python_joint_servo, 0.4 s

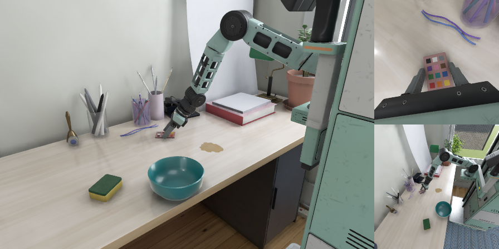R joints -22 59 -1 97 -58 -20 -146, 801 163 16, 40 46 -79, 76 -65 0, 59. Torso joints 644. Camera -119 783 549, 71 -58 -41, -63 -77 0
arm.servo_j([-0.388, 1.034, -0.024, 1.692, -1.012, -0.350, -2.545])
arm.gripper.move(0.059)
torso.move(0.644)

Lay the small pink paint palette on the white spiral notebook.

arm.servo_j([-0.388, 1.039, -0.025, 1.691, -1.007, -0.352, -2.549])
arm.gripper.move(0.050)
torso.move(0.652)
